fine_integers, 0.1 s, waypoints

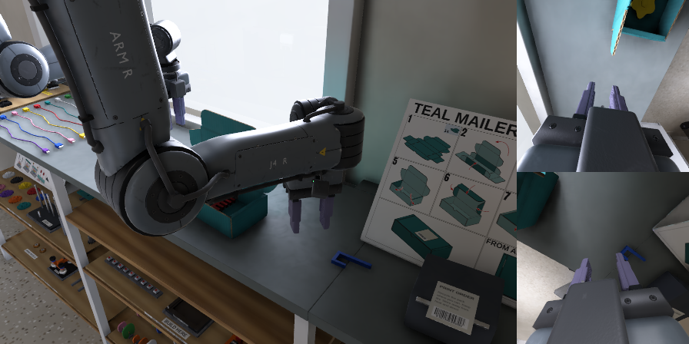R 375 -279 85, 0 0 -100, 77 -64 0, 47. L 451 181 140, 0 0 -100, -100 6 0, 30. Base. Camera -153 -593 565, 66 54 -52, 63 -78 -2
37512,-27889,8489,28437,13325,-22,4732,45081,18111,14008,-21530,22818,13,2990,0,0,0

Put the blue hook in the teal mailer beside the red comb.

37923,-28731,8231,27796,14552,-42,4732,45114,18095,13972,-21532,22822,10,2990,1,4,0
